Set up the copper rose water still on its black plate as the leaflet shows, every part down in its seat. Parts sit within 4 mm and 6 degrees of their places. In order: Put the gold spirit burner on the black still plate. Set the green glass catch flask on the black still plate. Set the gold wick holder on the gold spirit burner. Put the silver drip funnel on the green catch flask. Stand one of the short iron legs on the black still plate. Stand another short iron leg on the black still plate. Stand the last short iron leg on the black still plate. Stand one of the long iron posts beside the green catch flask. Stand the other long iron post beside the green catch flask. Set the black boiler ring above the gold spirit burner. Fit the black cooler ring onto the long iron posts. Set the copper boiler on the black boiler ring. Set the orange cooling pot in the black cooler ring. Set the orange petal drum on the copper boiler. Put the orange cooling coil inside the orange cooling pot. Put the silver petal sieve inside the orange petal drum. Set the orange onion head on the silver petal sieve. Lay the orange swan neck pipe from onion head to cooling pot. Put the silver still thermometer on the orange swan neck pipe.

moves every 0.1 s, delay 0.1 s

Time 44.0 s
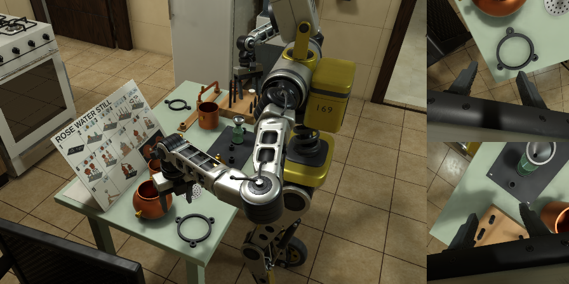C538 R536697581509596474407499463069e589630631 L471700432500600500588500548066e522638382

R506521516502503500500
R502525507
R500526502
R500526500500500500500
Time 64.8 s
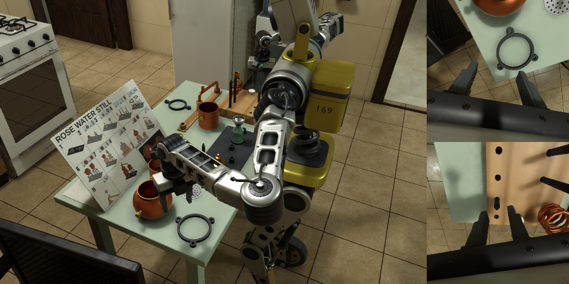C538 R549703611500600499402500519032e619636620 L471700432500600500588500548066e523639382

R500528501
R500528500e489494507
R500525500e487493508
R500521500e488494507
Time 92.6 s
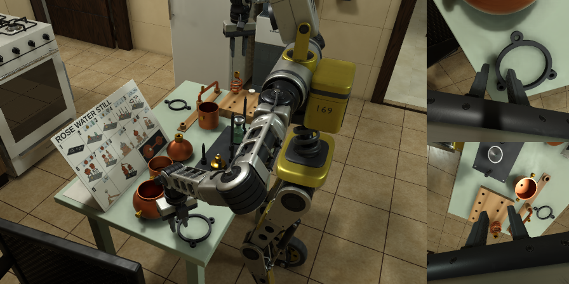C538 R520648575500600499402500480032e569608627 L471724432500600500588500548030e511633385

hold
hold
L500510500
L501519500
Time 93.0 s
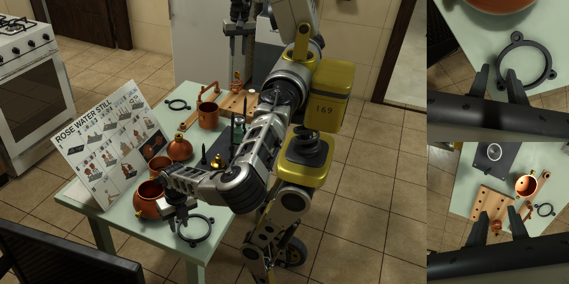C538 R520648576500600500402500481032e569608627 L470724432500600500588500548030e511633385

L500521500
L500518500
L500511501
hold
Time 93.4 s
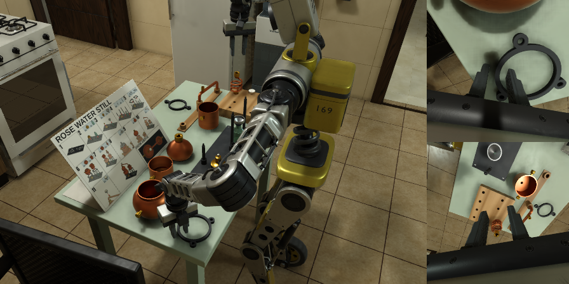C538 R520648576500600500402500481032e569608627 L471733432500600500588500548030e506634387

hold
hold
L500500500500500500470
hold
hold
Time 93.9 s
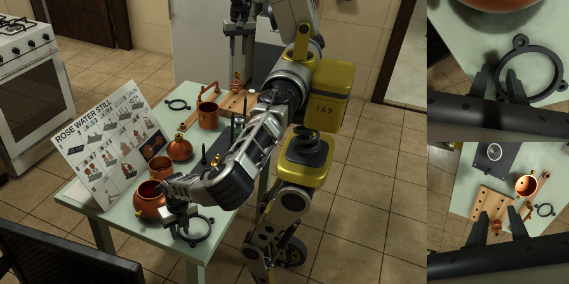C538 R520648576500600500402500481032e569608627 L471734432500600500588500548028e505634387

hold
L500497500
L500493500
L501484506
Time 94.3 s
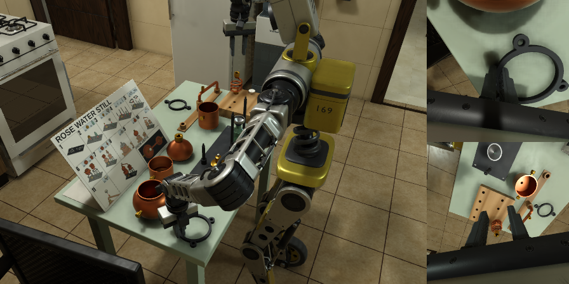C538 R520648576500600500402500481032e569608627 L471733432500600500588500548007e506634387

L505473516
L508467527500499499500
L511468536500498499500
L512470541
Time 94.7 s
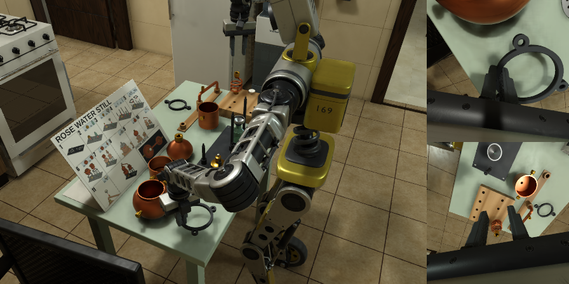C538 R520648576500600500402500481032e569608627 L473723439500600500587500549007e508633386

L513471542500499500500
L513471543500499500500
L513471542500498499500
L513473543500498499500
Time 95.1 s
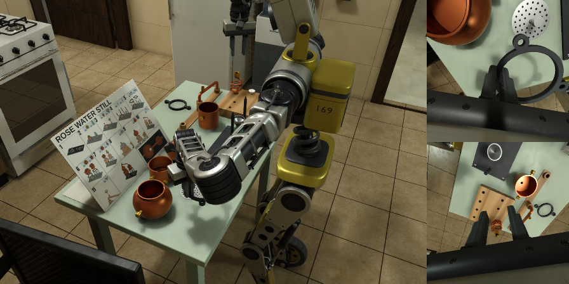C538 R520648576500600500402500481032e569608627 L478710457500600499586501551007e497632392

L514477545
L514484548500498499500
L515492550
L515500550501498500500
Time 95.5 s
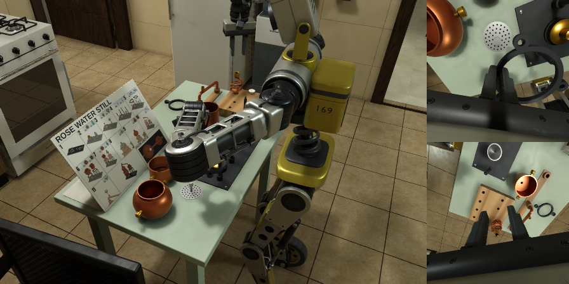C538 R520648576500600500402500481032e569608627 L484700477500600499585500553007e480630407

L515505548e471502556
L513509541502499500500e480503548
L509511530501499500500
L505509517501499500500
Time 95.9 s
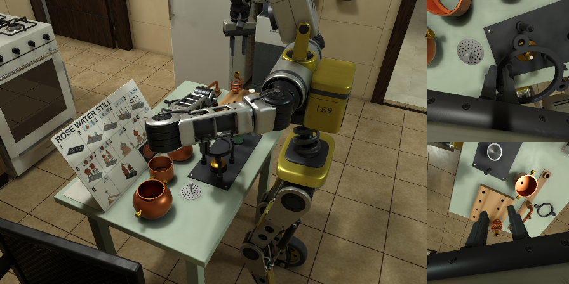C538 R520648576500600500402500481032e569608627 L490702497500600499584501555007e467631431

L502504507
hold
hold
hold
L500501500
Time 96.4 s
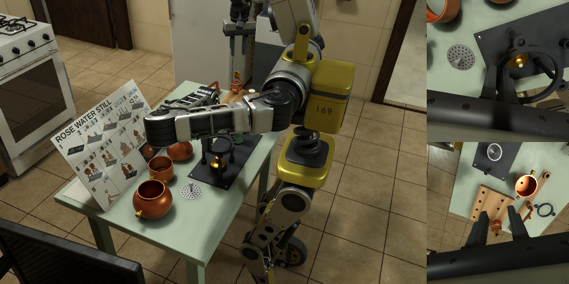C538 R520648576500600500402500481032e569608627 L491705502499600500583500556007e465633437

L500503500
L500504500
L499505500
L500505500
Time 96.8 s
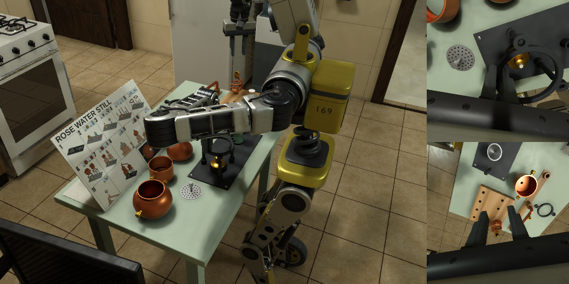C538 R520648576500600500402500481032e569608627 L491706502500600500583500556007e465634437

L500505500500500499500
L500505500
L500505500
L500505500
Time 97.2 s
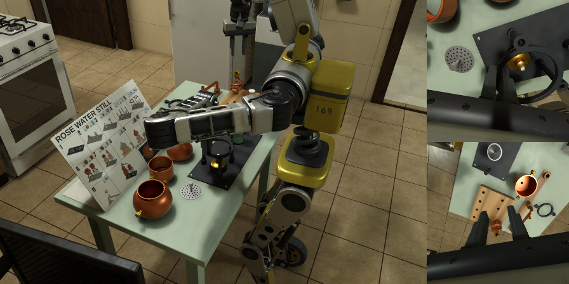C538 R520648576500600500402500481032e569608627 L491709502500600500583500556007e465635437

L500505500
L501504500
hold
L500501500
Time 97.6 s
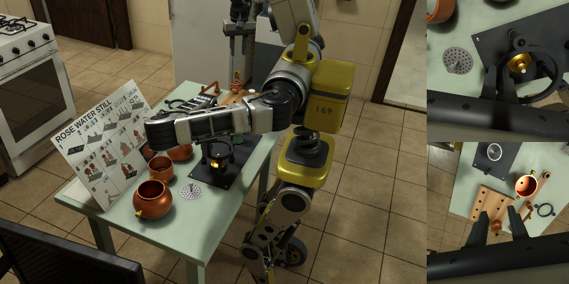C538 R520648576500600500402500481032e569608627 L491711502500600500583500556007e465637437

hold
hold
L500499500
hold
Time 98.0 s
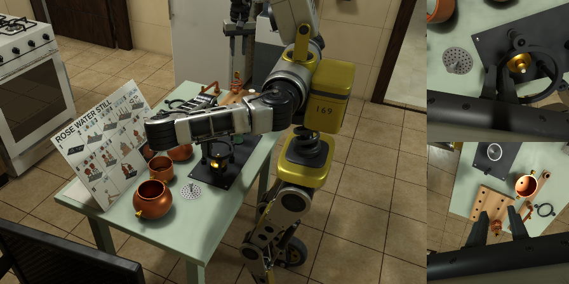C538 R520648576500600500402500481032e569608627 L491711502500600500583500556007e465637437

hold
hold
R490508508501497500540 L500500500500500500523
R478517516503495501540
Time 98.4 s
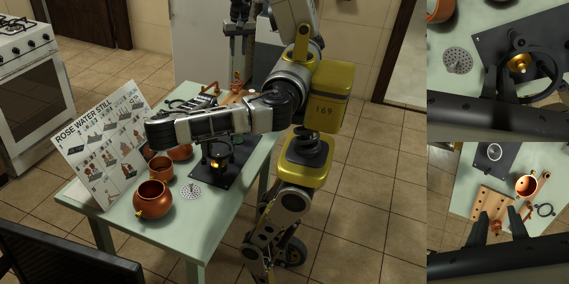C538 R520648576500600500402500481032e569608627 L491711502500600500583500556007e465637437

R469525523503493501540
R464529526504491501536
R463531528504490502500e486510499 L500495500
R462531528504490502500 L499489498500501500500
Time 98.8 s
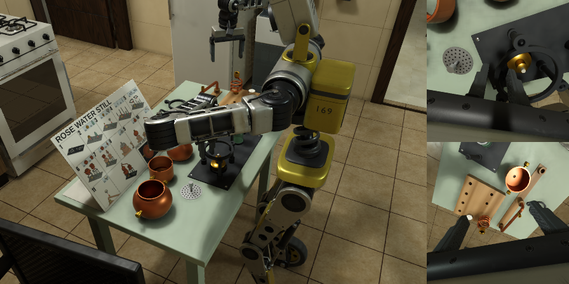C538 R508658585499600505404500471108e564613627 L491711502500600500583500556030e465637437

R463531528505491502500 L490485490500505500500
R463532527505491502500 L480485482500510500500
R463534526504491503500 L471491473500515499500
R463535525504491503500 L466497468499518499500
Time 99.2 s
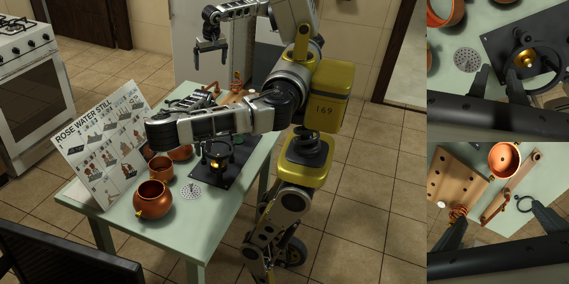C538 R492672597496599510409501458108e557618627 L487705498500600500587500549030e467633430

R465537524504492503500 L465498467499518500500
R465539523503492503500 L465497467499519500500
R467540521503492502500 L466495468499519500500
R468541520503492502500e477516489 L466492469500519500500
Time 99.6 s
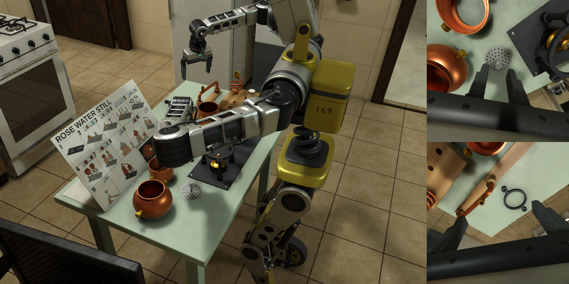C538 R476688608491599515416500446108e548625624 L472703483501600499597499524030e475631414

R469543519503493503500 L467489469500519501500
R470544518503494503500 L468488469500519501500
R471544517502494503500 L468488471501519500500
R473542516502494503500 L469489473501518500500
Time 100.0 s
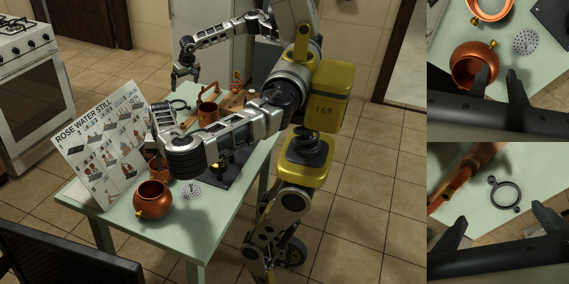C538 R463707616487598518422501438108e538634618 L457699470500600499600500496030e483629404

R479535512502495503500 L477495479500514500500
R486527508501497502500 L485501485500509500500
R492514504 L492502493500505500500
R497504501
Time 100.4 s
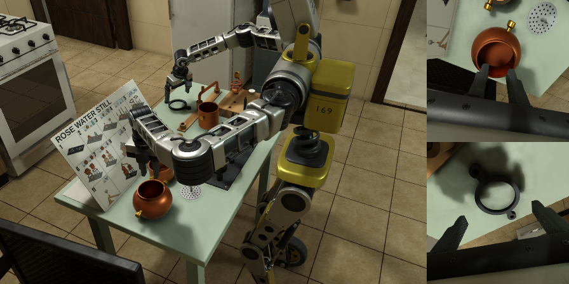C538 R454723621483597519426500432108e531644611 L447697460501600500597500475030e486629400

hold
L501500500
R500502500
R501510499500499500500
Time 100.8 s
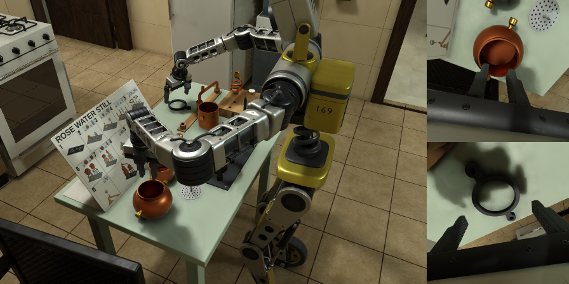C538 R453724622483597519427500432108e530645610 L446697459500600500596500473030e486629400

R502518498
R501520498
R500518499
R500511500
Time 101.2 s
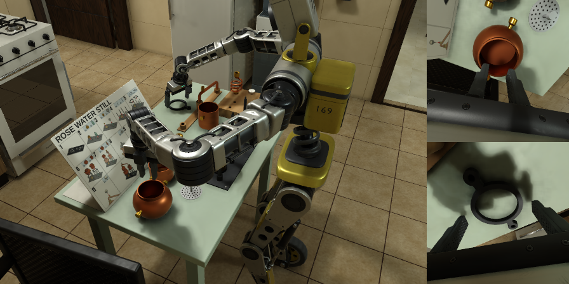C538 R454730621482597518427500431108e529648609 L446697459500600500596500473030e486629400

hold
hold
hold
R500500500501500500468
hold
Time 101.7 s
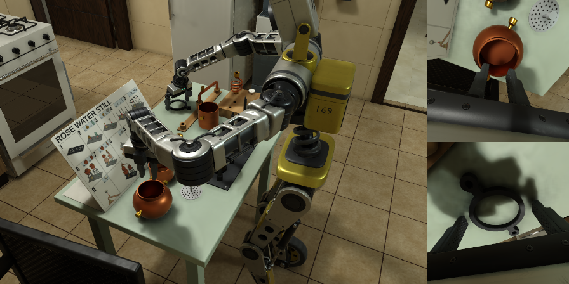C538 R454733621482597518427500431108e529650608 L446697459500600500596500473030e486629400

hold
R500499500
R500497500
R500492501
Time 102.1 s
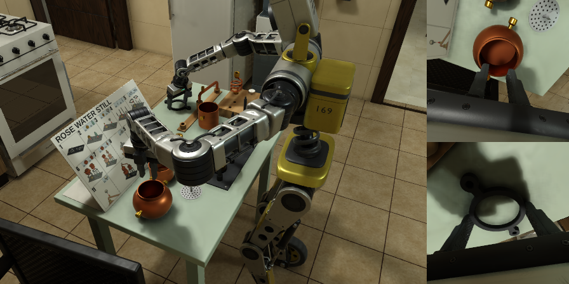C538 R454733621483597519427501431086e529650607 L446697459500600500596500473030e486629400

R501483496500503500500
R502474487499507500500
R504468479499511500500
R506469471500515500500
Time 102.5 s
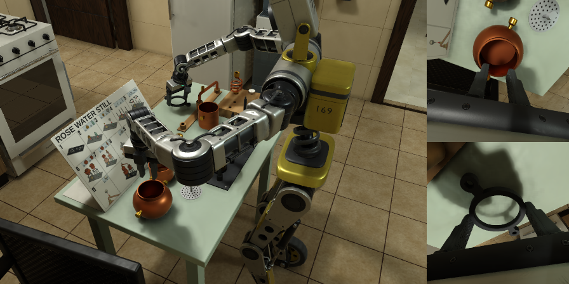C538 R454725617484597520422500437086e530646610 L446697459500600500596500473030e486629400

R507471468500517500500
R507472466499517499500
R506472466499518499500
R506472466499518500500
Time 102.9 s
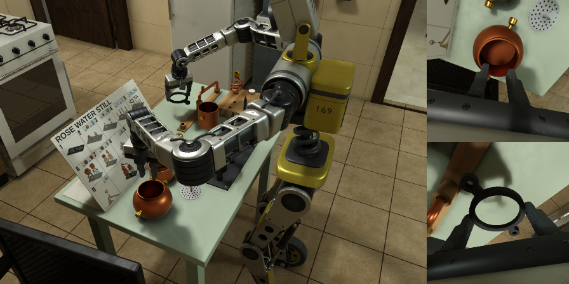C538 R457712603490597523409500458086e529638611 L446697459500600500596500473030e486629400

R507472466499518500500
R508473467500518500500e491484492 L500500500
R510474467500518500500e493484492
R514475468499517500500e495485494
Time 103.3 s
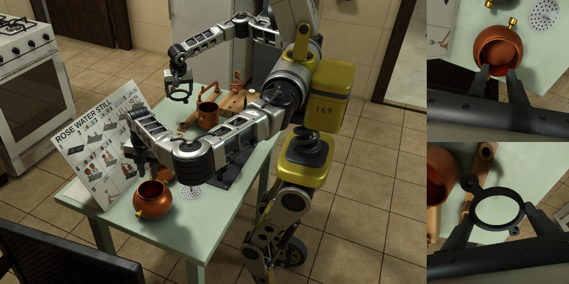C538 R461700589496597525401500485086e526631608 L446697459500600500596500473030e486629400

R519477470499517500500 Le500497501
R523480471500518500500
R527482472500518500500
R532484473500518500500
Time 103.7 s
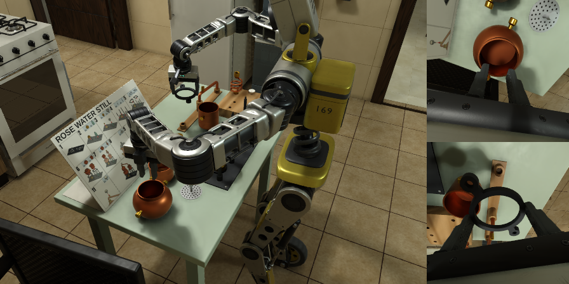C538 R470690575502597524401499511086e524626606 L446697460500600500596500473030e486629401

R538486476500518499500
R542489478500518499500
R545491478500517500500
R547493480500517500500
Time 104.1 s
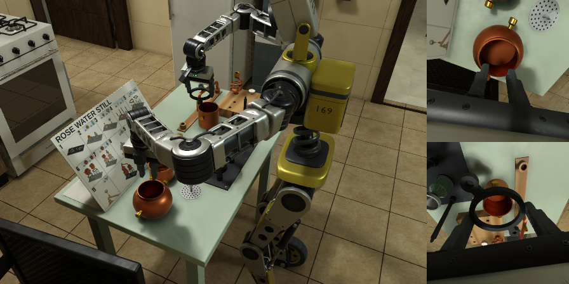C538 R487685565509597523407499537086e526623608 L446697459500600500596500473030e486629401

R549494481500517499500
R549493481500517499500
R548493481500516499500
R546494481500516499500e502492500
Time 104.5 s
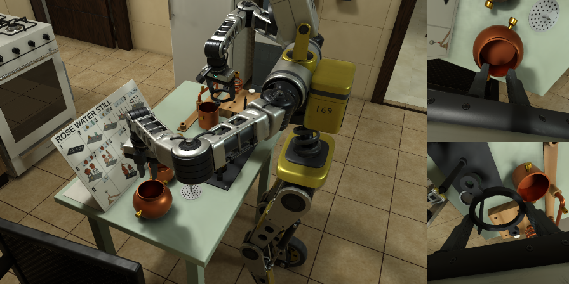C538 R508682557514597521419499559086e529621611 L446697459500600500596500473030e486629401

R538499484500513499500
R525508490500509499500
R512510494
R504505498
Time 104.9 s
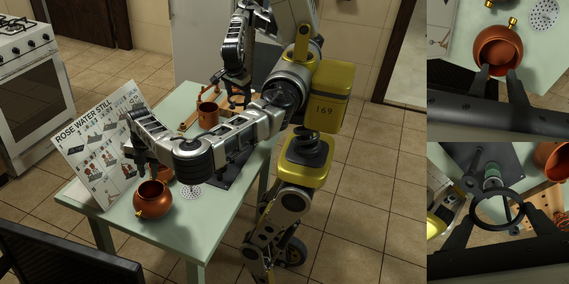C538 R522683551518596519430499572086e529620610 L446697459500600500596500473030e486629401

R501501499
hold
hold
R499501500
R499503500
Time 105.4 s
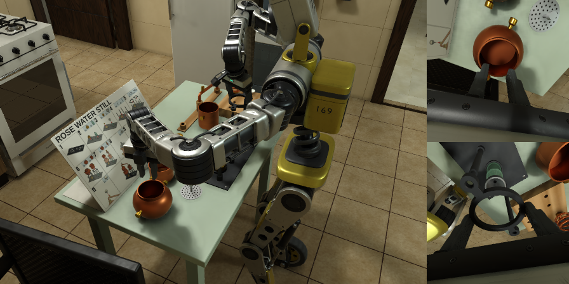C538 R523684551519597519430500572086e529621610 L446697459500600500596500473030e486629401

R500505500
R500506500
R500505500
R499505500499501500500
